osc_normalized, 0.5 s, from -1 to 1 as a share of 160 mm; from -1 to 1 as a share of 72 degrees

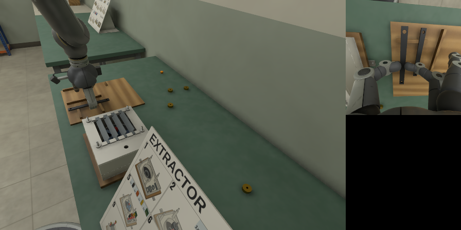R 454 290 49, 1 6 -100, 6 100 6, 7, tips 0 -17 158, 30 116 164, 0 13 160, -30 117 163. Base. Camera 344 -406 511, 48 62 -63, 81 -58 5

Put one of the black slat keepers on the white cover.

[0.038, -0.530, 0.358, 0.000, 0.000, 0.000, 1.00, 0.000, 0.000, 0.000, 0.000, -0.010, 0.000, 0.000, 0.000, 0.000, 0.000, 0.014, -0.007, 0.000, 0.000, 0.000]
